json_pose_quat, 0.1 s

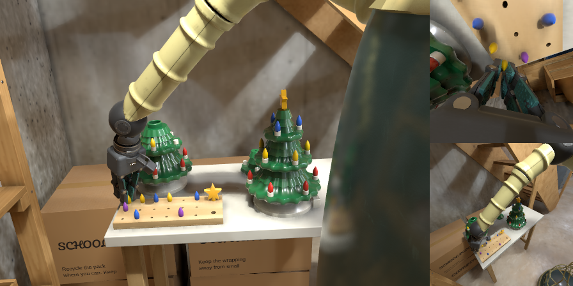R 867 156 44, 30 11 -95, -35 94 0, 12. Base. Camera -21 276 504, 85 -37 -36, -42 -91 -6
{"arm": {"position": [0.867, 0.156, 0.044], "rotation": [0.158, -0.177, 0.971, 0.028], "gripper": 0.012}, "base": [0.000, 0.000, 0.000]}

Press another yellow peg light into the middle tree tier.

{"arm": {"position": [0.867, 0.156, 0.048], "rotation": [0.159, -0.177, 0.971, 0.027], "gripper": 0.000}}
